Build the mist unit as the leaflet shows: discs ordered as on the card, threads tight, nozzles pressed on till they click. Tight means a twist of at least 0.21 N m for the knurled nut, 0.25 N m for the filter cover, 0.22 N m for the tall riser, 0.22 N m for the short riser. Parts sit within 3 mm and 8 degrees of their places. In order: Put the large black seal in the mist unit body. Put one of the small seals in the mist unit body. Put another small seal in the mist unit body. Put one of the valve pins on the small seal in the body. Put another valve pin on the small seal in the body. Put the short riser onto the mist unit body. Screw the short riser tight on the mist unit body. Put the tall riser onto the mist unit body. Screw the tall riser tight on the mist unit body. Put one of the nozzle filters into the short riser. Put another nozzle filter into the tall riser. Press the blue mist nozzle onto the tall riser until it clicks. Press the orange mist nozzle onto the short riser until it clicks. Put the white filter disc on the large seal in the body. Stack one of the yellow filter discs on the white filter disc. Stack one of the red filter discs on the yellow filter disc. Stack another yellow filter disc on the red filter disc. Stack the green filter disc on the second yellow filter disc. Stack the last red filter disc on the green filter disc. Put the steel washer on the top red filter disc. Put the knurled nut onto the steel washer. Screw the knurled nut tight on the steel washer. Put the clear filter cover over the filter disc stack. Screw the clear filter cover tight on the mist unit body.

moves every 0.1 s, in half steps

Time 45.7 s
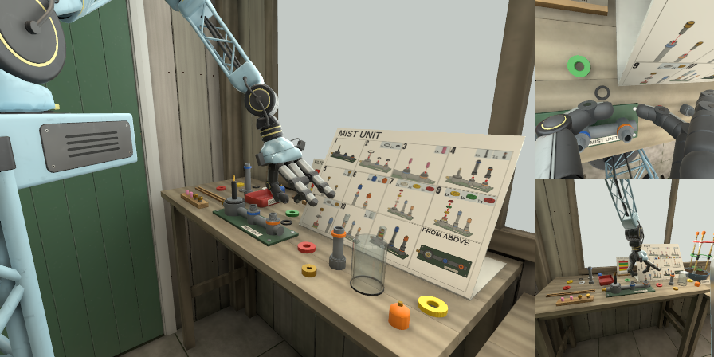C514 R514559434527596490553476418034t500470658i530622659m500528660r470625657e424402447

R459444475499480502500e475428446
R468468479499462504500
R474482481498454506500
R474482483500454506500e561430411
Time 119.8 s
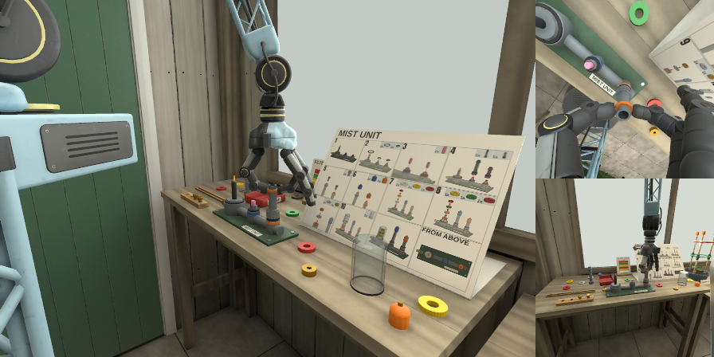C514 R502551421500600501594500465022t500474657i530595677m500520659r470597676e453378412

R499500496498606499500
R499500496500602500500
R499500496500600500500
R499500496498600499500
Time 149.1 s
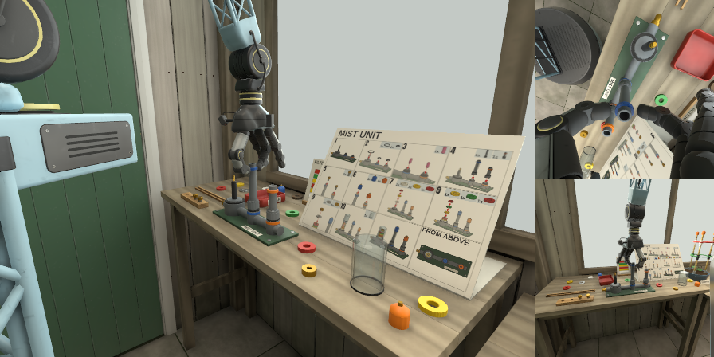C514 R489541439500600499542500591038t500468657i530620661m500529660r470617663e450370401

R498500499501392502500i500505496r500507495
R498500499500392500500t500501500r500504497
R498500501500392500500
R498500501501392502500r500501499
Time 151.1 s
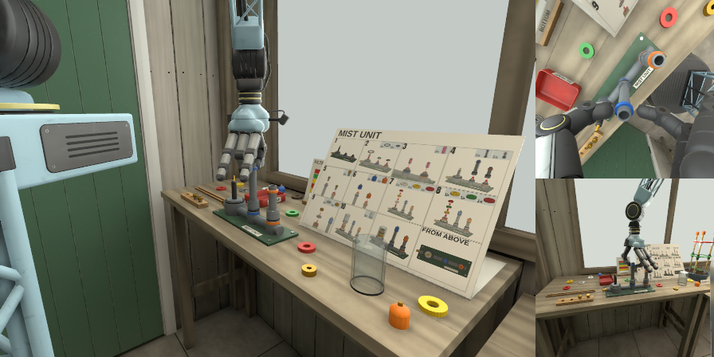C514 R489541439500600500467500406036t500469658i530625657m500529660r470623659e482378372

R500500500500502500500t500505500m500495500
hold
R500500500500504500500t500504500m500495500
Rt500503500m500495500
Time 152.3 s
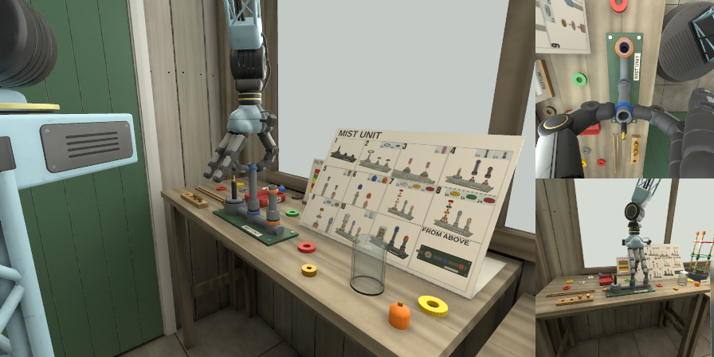C514 R488541439500600500412500453022t500475657i530611668m500521659r470612667e474374380

R500500500500604500500i500497502r500493505
R500500500498606499500
R500500500498608499500r500498501
R500500500500608500500
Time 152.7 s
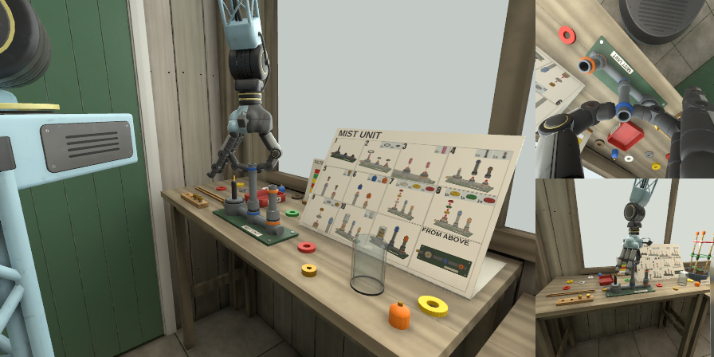C514 R488541439500600500405500531022t500475657i530605672m500521659r470606672e466372387

R500500500500608500500
R502500501498610499500r500498501
R502500501498610499500r500496502
R502500501500608500500
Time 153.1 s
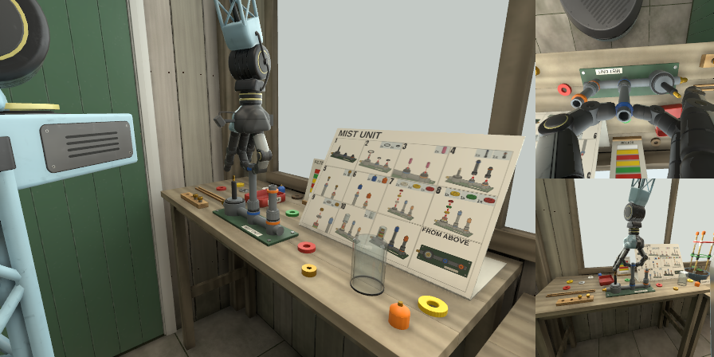C514 R489541439500600500460500592022t500475657i530605672m500521659r470605672e458371394

R501500498500608500500r500496502
R501500498498610499500r500496502
R501500498498610499500
R501500498498608499500r500497501
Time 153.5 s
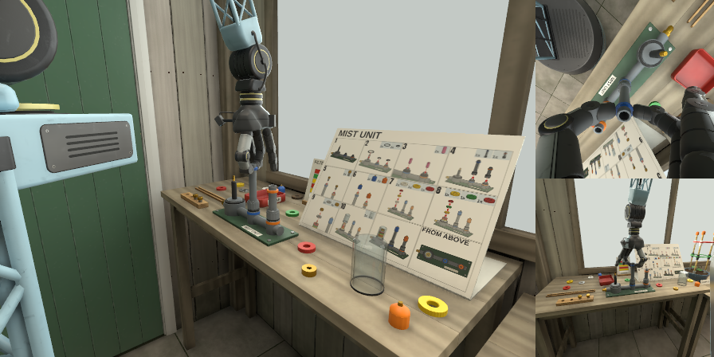C514 R489541439500600500541500591022t500475657i530605672m500521659r470600674e451371400

R502500499498608499500r500497501
R502500499499608498500
R501500498501608498500r500497501
R501500498501610498500
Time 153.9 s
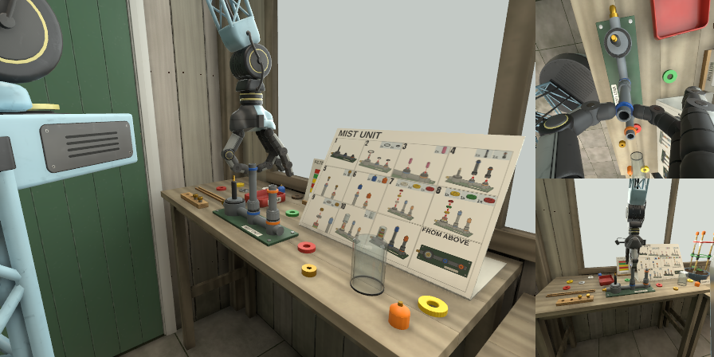C514 R489541439500600500595500532022t500475657i530605672m500521659r470597675e443371407

R501500496500610500500
R501500498500608500500
R501500498500576500500
R502500499498530499500
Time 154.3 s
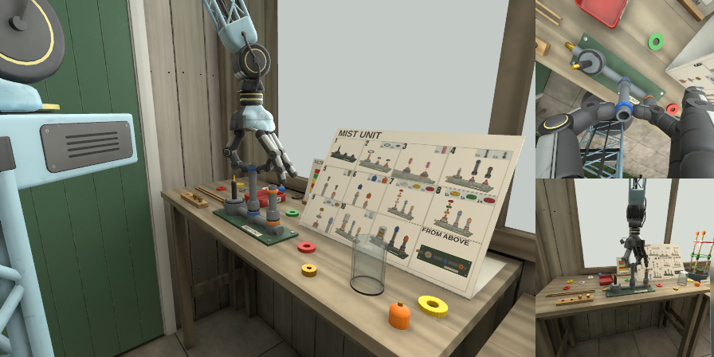C514 R489541439500600501591501459022t500475657i530605672m500520659r470595676e436373413

hold
R501500498500498500500
R500500500500500500500
hold
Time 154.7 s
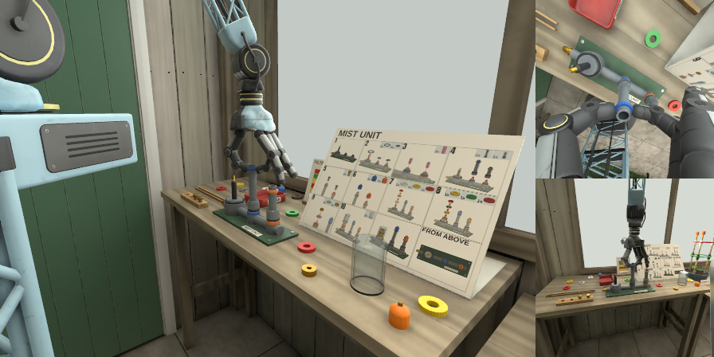C514 R489541439500600500590500456022t500475657i530605672m500520659r470595676e435373414

hold
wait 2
R500500500500500500500
hold
hold
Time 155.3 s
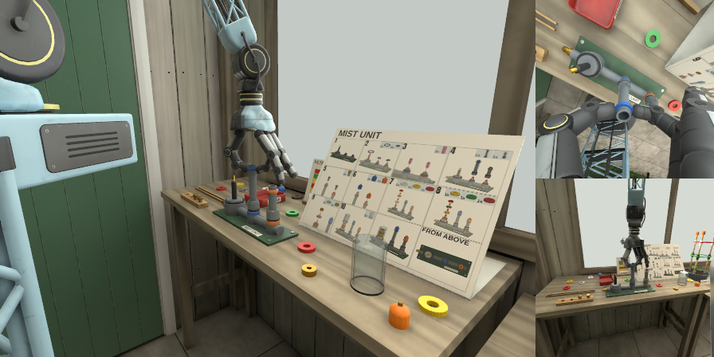C514 R489541439500600500590500456022t500475657i530605672m500520659r470595676e435373414

hold
R501500498500498500500t500506498i500502499m500491496
R501500498500496500500t500501500i500501500m500498500
R501500498502496501500t500499500m500501500
R501500498502490501500
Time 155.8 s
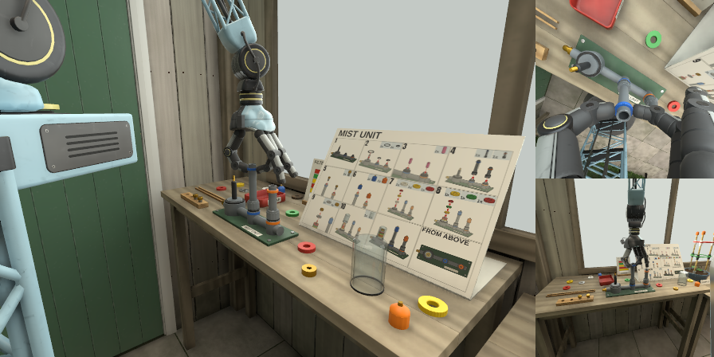C514 R489541439500600500591500458024t500474658i530606672m500521660r470595676e436373413

R501500498500454500500t500499499
R500500500500416500500m500501500
R501500502499396502500t500496500i500502499m500504500r500502499
R499500502499390502500t500494501i500509494m500507500r500514493
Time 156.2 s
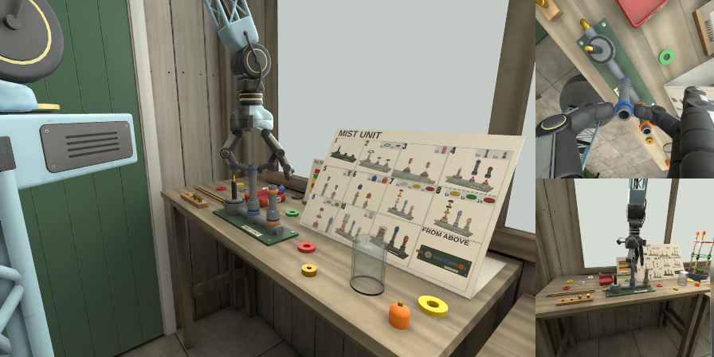C514 R489541439500600500599500511028t500472657i530605672m500523660r470595676e441372409

R499500502502390501500t500495501i500514489r500520489
R500500500502392501500t500498500i500510492r500520488
R500500500499392502500t500501500i500505496m500501500r500515489
R498500501499390502500i500512490r500510492
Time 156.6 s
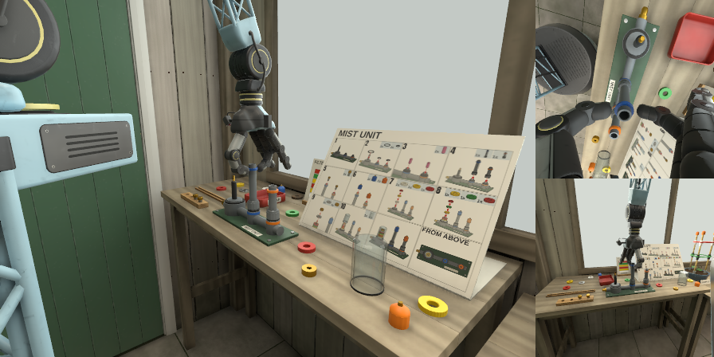C514 R489541439500600500559500581037t500468658i530613667m500529660r470617663e449371402

R498500501499390502500i500513489r500507494
R498498499502392501500i500511491
R498500499502392501500i500505496
R498500499499392502500i500503497
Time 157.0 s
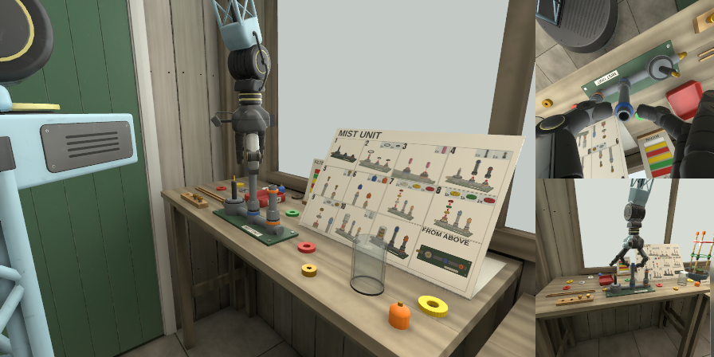C514 R488541439500600500479500598036t500469658i530624658m500529660r470624658e456370395

R500500500499392502500r500501499
R500500500502392501500i500502498
R500500500502392501500
R498500499500392500500
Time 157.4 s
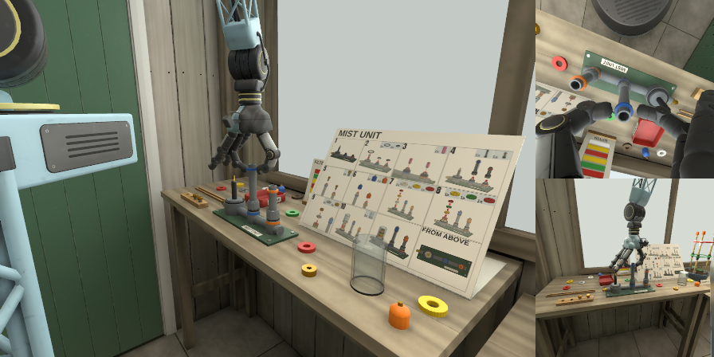C514 R488541439500600500413500550036t500469658i530622659m500529660r470624657e464372388

R500500500500392500500
R501500498502394501500
R501500498501396502500i500503497
R500500500499396502500
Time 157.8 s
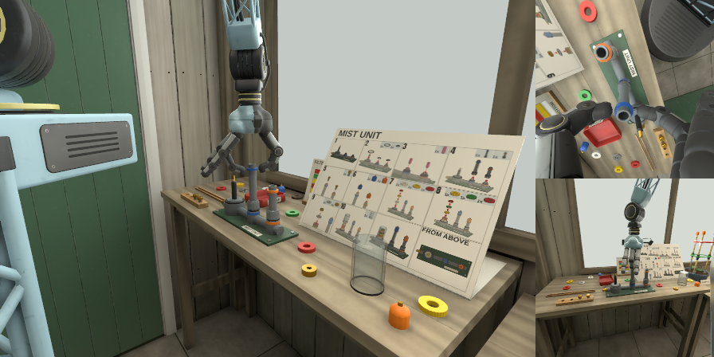C514 R488541439500600500404500471036t500469658i530623659m500529660r470625657e473374381

R500500500500396500500
R500500500502398501500e533514467
R500500500502400501500
R500500500502424501500
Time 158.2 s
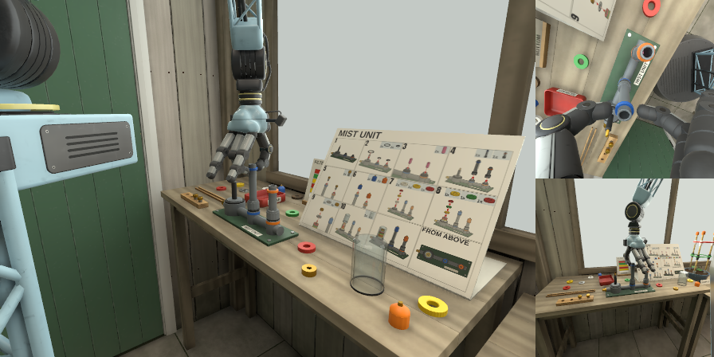C514 R488541439500600500453500412036t500469658i530622659m500529660r470625657e481377374

R501500498500464500500
hold
hold
hold
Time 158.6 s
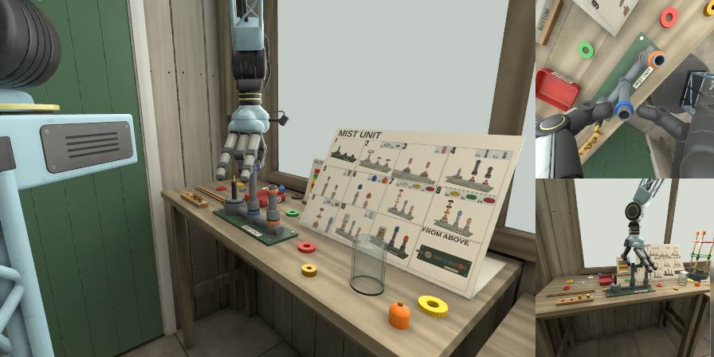C514 R489541439500600500468500405036t500469658i530622659m500529660r470625657e483378372

Rt500503500i500502498m500497500
R500500500500504500500t500505500m500495500
hold
Rt500504500i500503497m500495500
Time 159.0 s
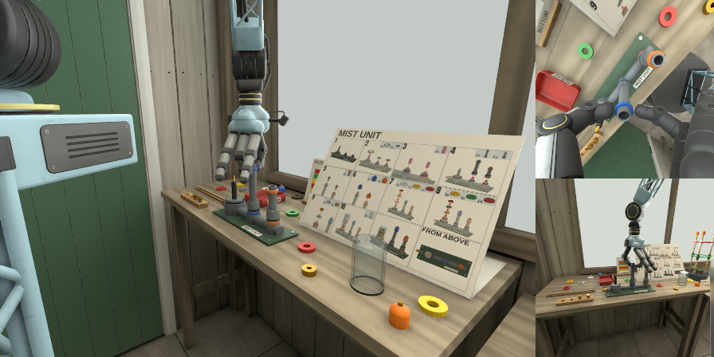C514 R489541439500600500466500406029t500473658i530621660m500525660r470625657e482378372

R500500500500502500500t500503500m500495500
Rt500498500m500495500
R500500500500502500500t500500499m500498499
R500500500500510500500t500503497i500501499m500493496r500495504
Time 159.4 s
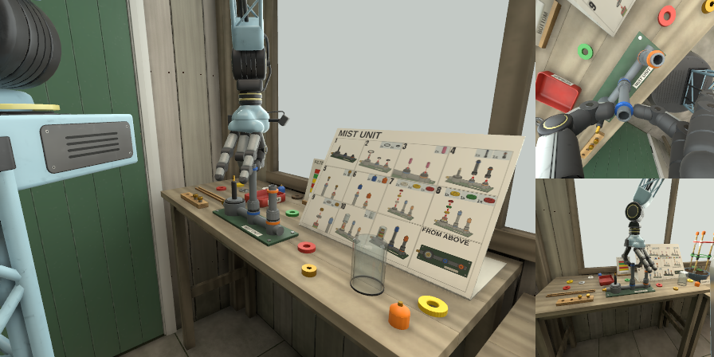C514 R489541438500600500465500406026t500473658i530621660m500522660r470625657e482378372

R498500501500544500500t500508496i500497502m500488493r500493506
R498500501500582500500t500509496i500494505m500486493r500493506
R498498501500600500500t500509497i500493505m500486494r500492506
R499498502500604500500t500509497i500495504r500492506
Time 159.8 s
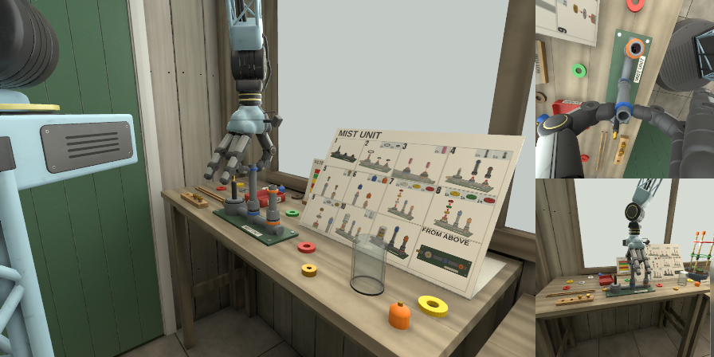C514 R488541439500600500423500436022t500474657i530613666m500520659r470617663e476375377

R500498500498604499500i500496503m500486494r500492506
R500500500498604499500i500494504r500492505
R500500500498606499500i500497502r500492505
R500500500498608499500r500492505
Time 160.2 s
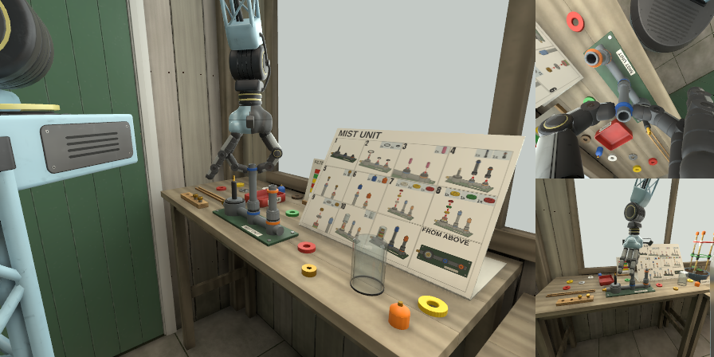C514 R488541439500600500401500511022t500475657i530607671m500520659r470607670e468372385

R500500500498608499500i500499501r500492505
R500500500500608500500
R500500500500608500500
R500500500498610499500i500501499
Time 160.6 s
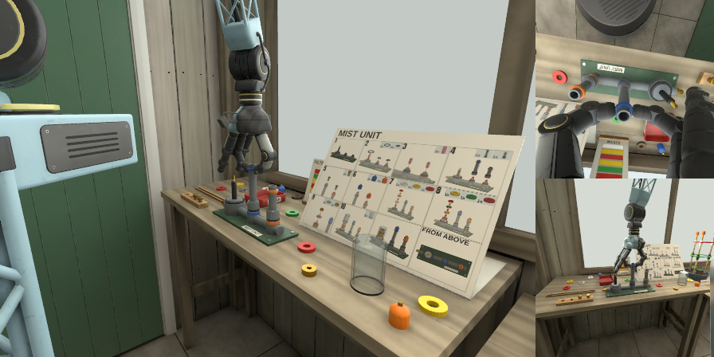C514 R488541439500600500441500581022t500475657i530607671m500520659r470599675e461371392

R500500500498610499500
R500500500499608498500
R501500498499608498500i500497502
R501500498500608500500
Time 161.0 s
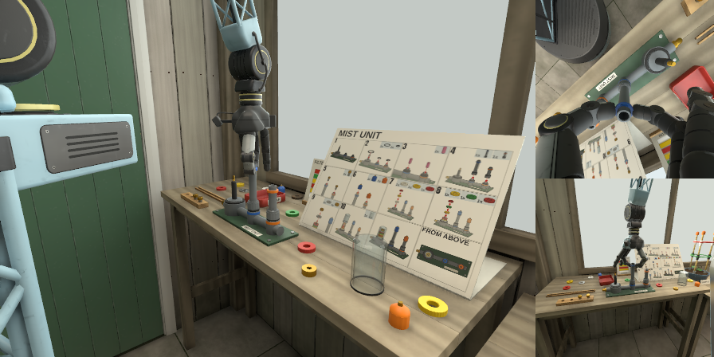C514 R489541439500600500521500598022t500475657i530607670m500520659r470599675e452371399

R501500498500610500500
R501500498498610499500
R501500498498608499500i500500499
R501500498501608498500
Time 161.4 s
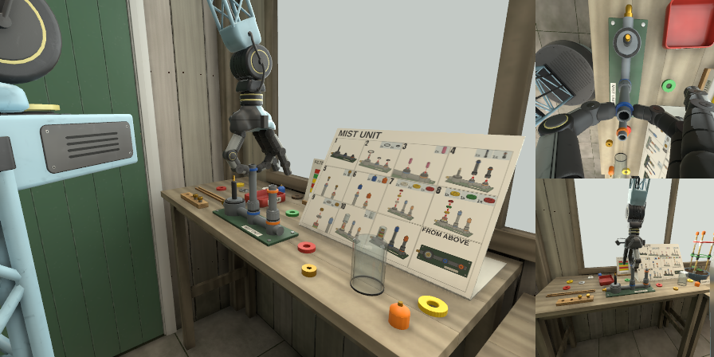C514 R489541439499600500586501550022t500475657i530604673m500520659r470599675e445371405

R501500498501608498500i500499500
R501500498498610499500i500495503
R501500498498608499500i500493503
R501500498501576498500
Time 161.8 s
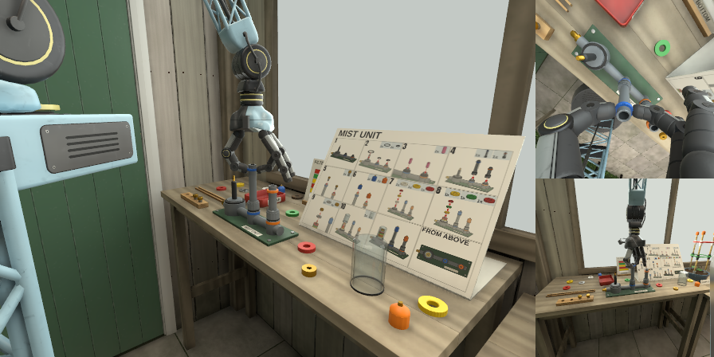C514 R489541439499600500595501470022t500475657i530600674m500520659r470599675e437373412

R501500498501532498500
Ri500497501
hold
Rt500508497m500487494
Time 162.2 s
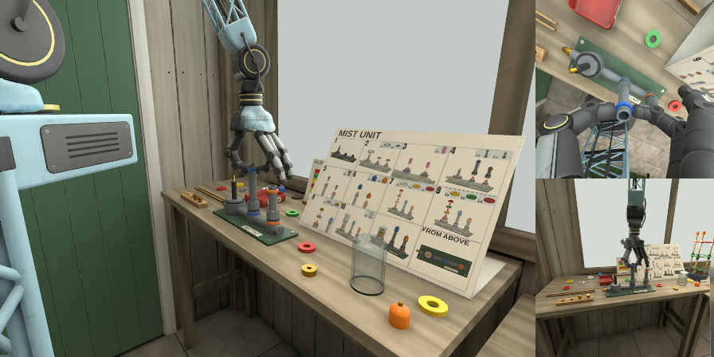C514 R489541439500600500590500456022t500475657i530595676m500520659r470599675e436373414

Rt500504499i500501500m500494498
R501500498500496500500t500499500m500499500
Rm500501500
R500500500500494500500
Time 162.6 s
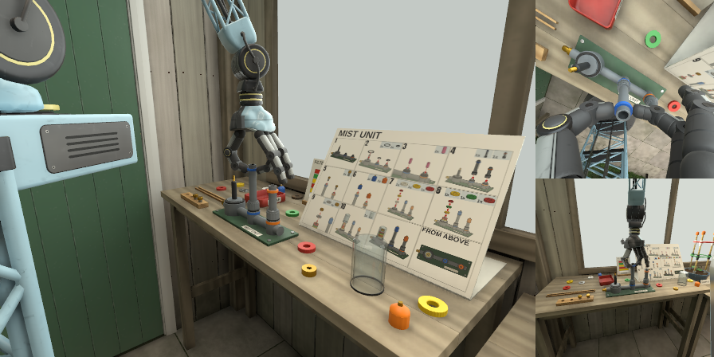C514 R489541439500600500591500458025t500473658i530596676m500521660r470599675e436373413

R500500500500464500500t500500499m500501499
R500500500499424502500t500498500m500502500
R500500500499400502500t500494501i500505497m500507500r500505497
R499500502501392502500t500494501i500516491m500507500r500514491
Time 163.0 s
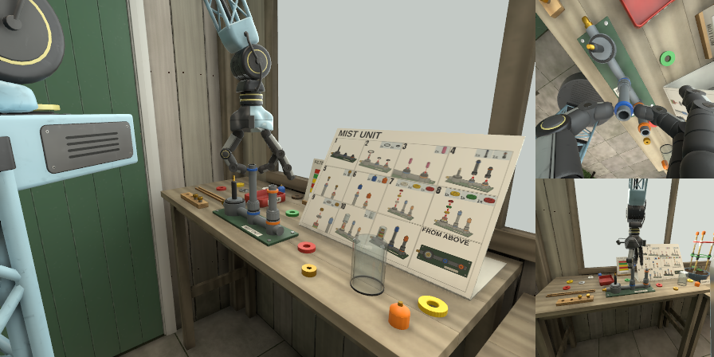C514 R489541439500600500599500515032t500470658i530599674m500526660r470601674e440372409

R499500502501390502500t500496500i500517490m500505500r500515490
R499500502502390501500t500500499i500516490r500515489
R499500502500390500500i500514490r500513490
R498500499500392500500t500502500i500511492r500510492
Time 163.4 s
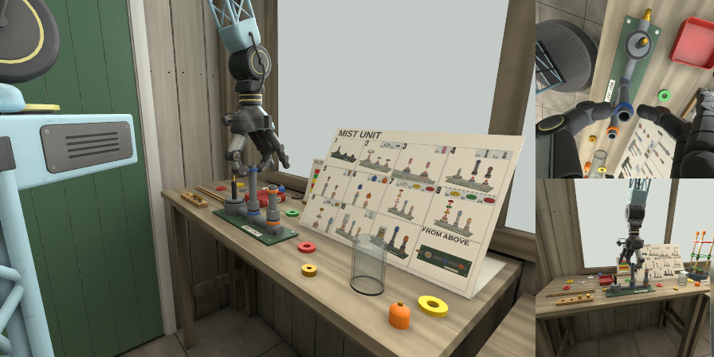C514 R489541439500600500555500584037t500468657i530620661m500529660r470619661e448371403

R498500499499390502500i500507494r500507495
R500500500499388502500
R500500500501388502500i500503498
R498500499501390502500i500504496
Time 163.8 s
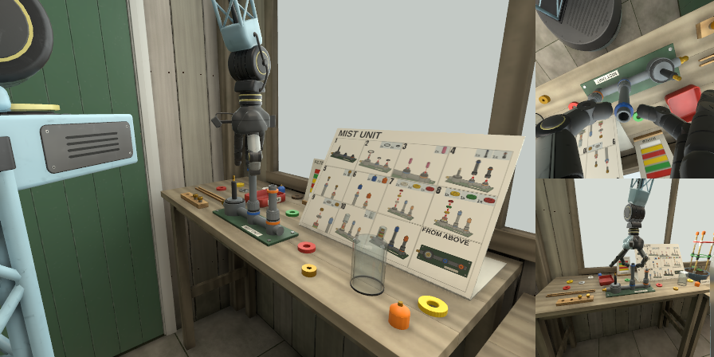C514 R488541439500600500473500596036t500469658i530623659m500529660r470625657e456371396

R498498499502392501500i500503497
R498500501502392501500i500501499
R500500500500392500500
R501500498500392500500
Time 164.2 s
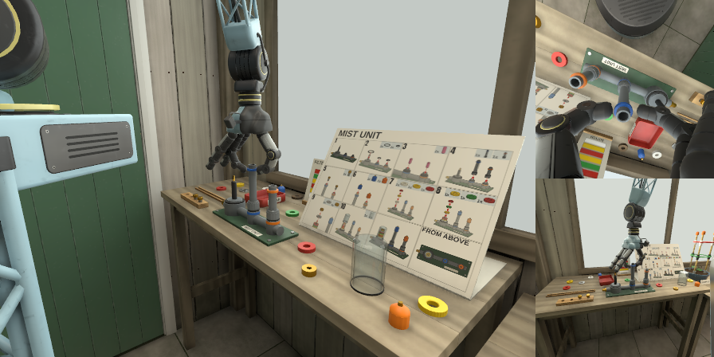C514 R488541439501600500411501545036t500469658i530625657m500529660r470624657e464372389

R500500500502392501500
R501500498502392501500
R501500498500396500500
R500500500500398500500
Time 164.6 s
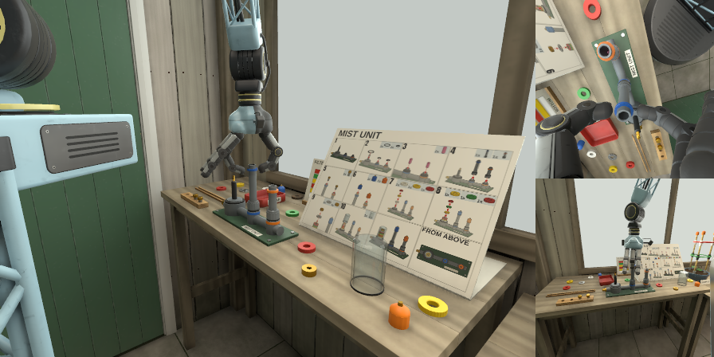C514 R488541439501600500406501466036t500469658i530625657m500529660r470624657e472374381

R500500500500396500500e537514468
R500500500501398502500
R500500500501400502500
R500500500502416501500
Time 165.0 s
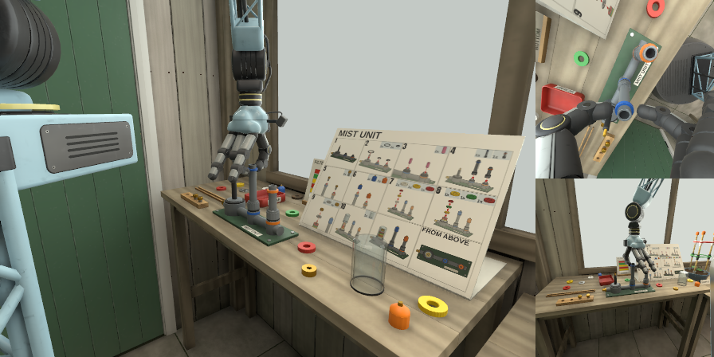C514 R488541439500600500456500410036t500469658i530625657m500529660r470624657e481378373

R500500500501456498500
R498500499500488500500
hold
hold
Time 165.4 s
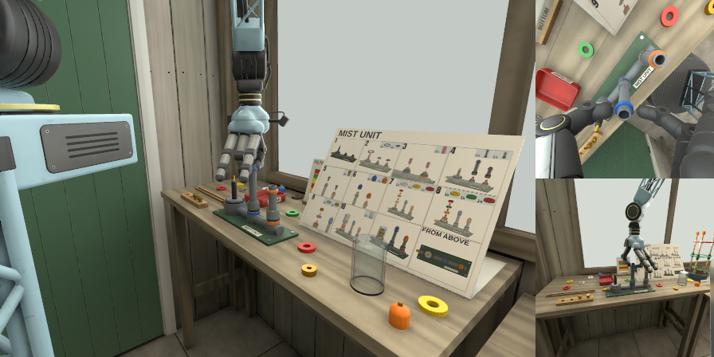C514 R488541439500600500468500405036t500469658i530625657m500529660r470624657e484379371

R500500500500502500500t500503500m500497500
R500500500500504500500t500505500m500495500
hold
R500500500500502500500m500495500
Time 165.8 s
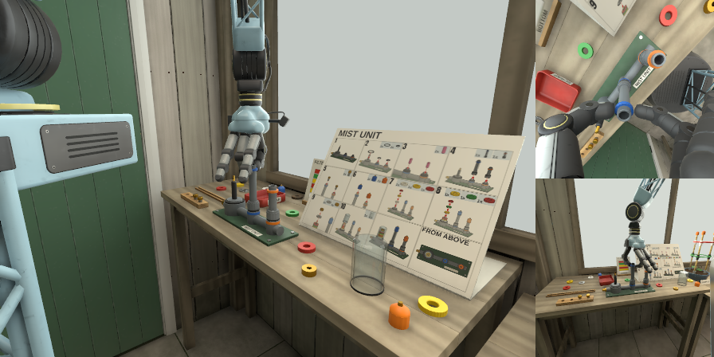C514 R489541439500600500466500406028t500473658i530625657m500525660r470624657e483379371

R499500502500502500500t500498500m500495500
R500500500500502500500m500495500
R500500500500502500500t500501499i500499501m500496498
R500500500500510500500t500508496i500494505m500488493r500497503
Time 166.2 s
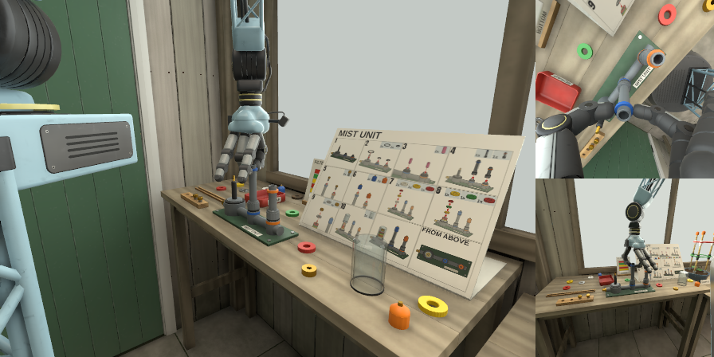C514 R488542439500600500464500407026t500473658i530624657m500522660r470624657e483379372

R499500502500544500500t500514493i500493506m500480488r500493506
R499500502500582500500t500514493i500492506m500478487r500491507
R498498501498600499500t500514494i500492506m500477488r500490508
R498498501498604499500i500492506r500493505
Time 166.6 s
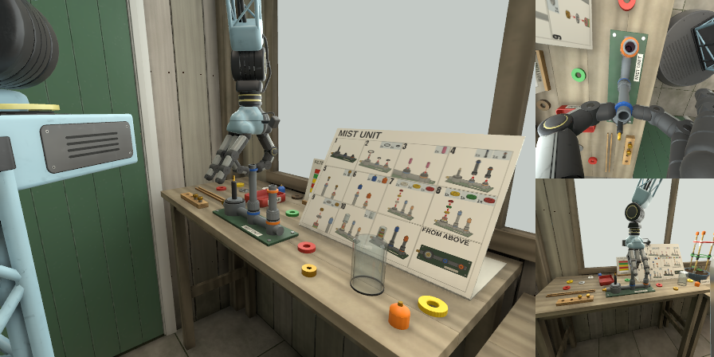C514 R488542439500600500417500445021t500475657i530615665m500520658r470612668e477376377

R500498500498604499500i500492505m500478489r500496502
R500498500498604499500i500492505r500498502
R500500500498604499500i500492505r500495503
R500500500500608500500t500514493i500492505r500493504
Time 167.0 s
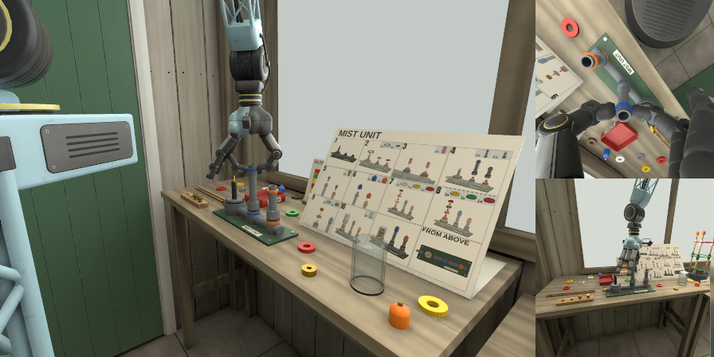C514 R488542439500600500402500521021t500475657i530605671m500520659r470607671e469373385

R500500500500610500500i500492505
R500500500498608499500i500493504m500478488r500495502
R500500500498608499500r500496502
R500500500498610499500r500496502
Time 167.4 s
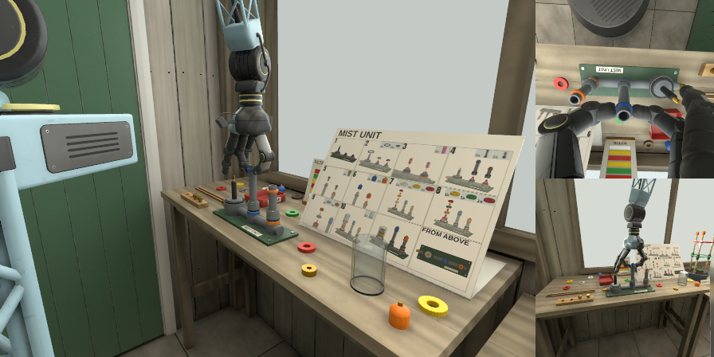C514 R489542439500600500450500587021t500475657i530598675m500520659r470600674e461371392

R500500500498610499500r500495502
R501500498499612498500
R501500498499612498500
R499500498498614499500
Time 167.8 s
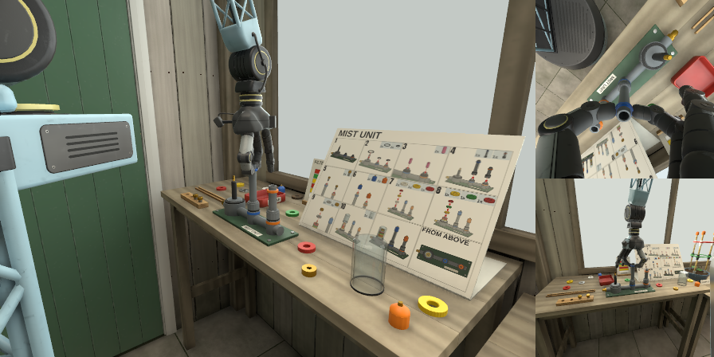C514 R489542439500600500533500594021t500475657i530597676m500520659r470595676e453371399

R501500498500614500500
R501500498500612500500
R499500498498610499500
R499500498498608499500
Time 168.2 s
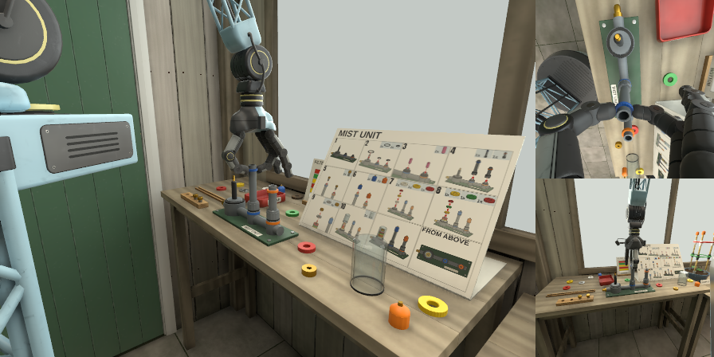C514 R489542439499600500593501537021t500475657i530597676m500520659r470595676e446372405

R499500498499608498500
R501500498499610498500
R501500498500604500500
R500500500500566500500
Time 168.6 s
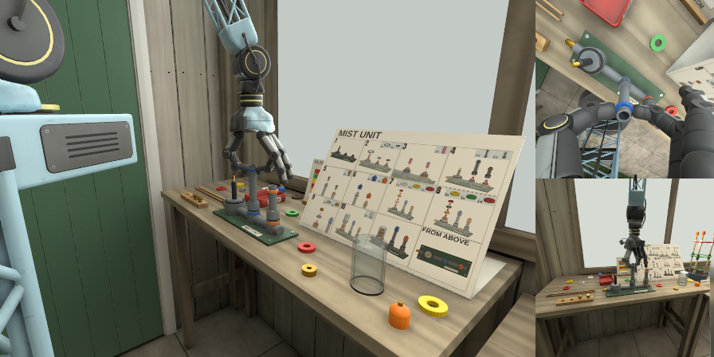C514 R489542439499600500592501461021t500475657i530597676m500520659r470595676e438373412

R500500500500524500500
hold
hold
Rt500508496m500487494
R500498500500498500500t500501500m500498500
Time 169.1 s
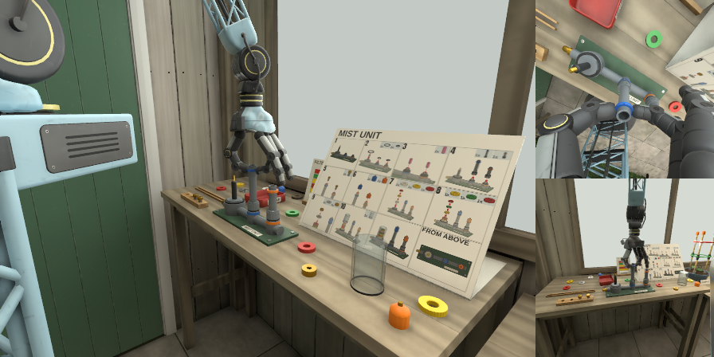C514 R489542439500600500590501457021t500475657i530597676m500520659r470595676e437373413

R501498498500496500500t500499500m500500501
R500500500500490500500m500500499
R500502500500454500500t500499499m500500499
R500500500500414500500m500500499
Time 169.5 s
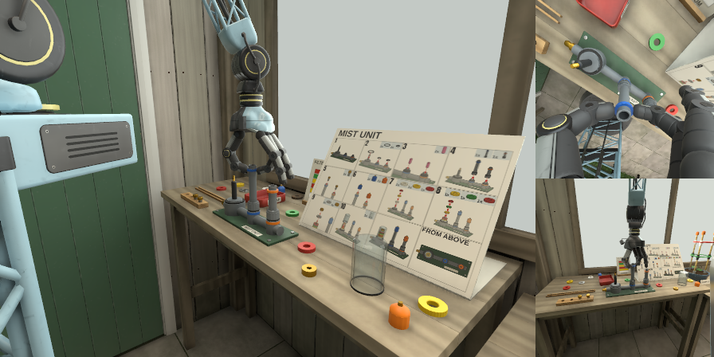C514 R489542439500600500596500472025t500473657i530597676m500522659r470595676e438373412

R500500500500394500500t500496500m500503500
R499500502499390502500t500494501i500513492m500507500r500514493
R499498502499388502500t500495501i500520488m500508500r500520489
R499498502501388502500t500499500i500520487m500505500r500520488
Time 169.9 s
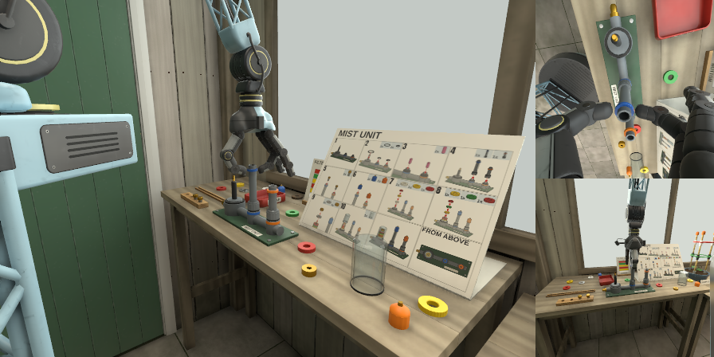C514 R489542439500600499585500552036t500468658i530608670m500528660r470607670e446371405

R500498500501390502500t500501500i500514489m500501500r500515489
R500500500500390500500r500510491
R498500501500390500500i500509492r500507494
R498500501501390502500
